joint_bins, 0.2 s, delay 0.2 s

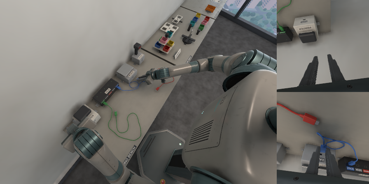R joints 7 49 -41 112 8 -50 50, 557 -315 55, 67 9 -73, -13 99 0, 17. L joints 17 9 -4 137 6 -108 10, 588 251 311, 70 0 -71, -1 100 0, 30. Torso joints 873. Base. Camera 265 214 935, 23 -42 -88, -83 -55 4

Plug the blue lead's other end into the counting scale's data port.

128 127 128 128 126 126 129 0 128 128 128 128 128 128 128 59 128 128 128 128
